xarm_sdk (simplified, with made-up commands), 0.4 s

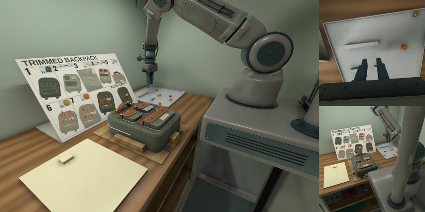R 606 -161 87, 0 0 -100, 2 -100 0, 21. Base. Camera 94 587 324, 46 -79 -40, -86 -51 3
arm.set_servo_cartesian([606.5, -160.7, 87.1, -179.8, 0.3, 1.3])
arm.set_gripper_position(162)
base.move(0.0, 0.0, 0.0)

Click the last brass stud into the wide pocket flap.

arm.set_servo_cartesian([671.5, -243.2, 70.6, -180.0, -0.2, 1.2])
base.move(0.0, 0.1, 0.0)
